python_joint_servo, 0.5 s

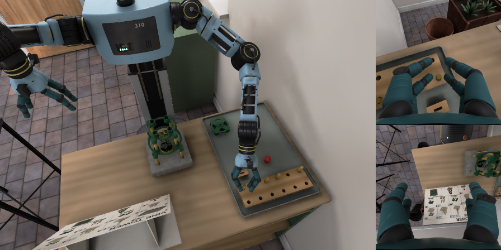R joints 125 53 -97 97 114 -108 -43, 443 -250 446, 0 0 -100, 0 100 0, 112, tips 19 -66 131, 19 66 131, -19 66 131, -19 -66 131. L joints 47 50 -65 71 60 -28 100, 657 332 76, 69 -16 -71, -22 -97 0, 21, tips 19 19 131, 19 -19 131, -19 -19 131, -19 19 131. Torso joints 770. Base. Camera 960 114 951, -59 4 -81, 16 99 -6
right.servo_j([2.175, 0.931, -1.685, 1.699, 1.984, -1.890, -0.758])
right.gripper.move(0.112)
right.move_thumb(0.019, -0.066, 0.131)
right.move_index(0.019, 0.066, 0.131)
right.move_middle(-0.019, 0.066, 0.131)
right.move_ring(-0.019, -0.066, 0.131)
left.servo_j([0.819, 0.873, -1.128, 1.232, 1.050, -0.489, 1.748])
left.gripper.move(0.021)
left.move_thumb(0.019, 0.019, 0.131)
left.move_index(0.019, -0.019, 0.131)
left.move_middle(-0.019, -0.019, 0.131)
left.move_ring(-0.019, 0.019, 0.131)
torso.move(0.770)
base.move(0.000, 0.000, 0.000)

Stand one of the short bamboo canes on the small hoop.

left.servo_j([0.818, 0.869, -1.128, 1.235, 1.034, -0.491, 1.761])
left.gripper.move(0.022)
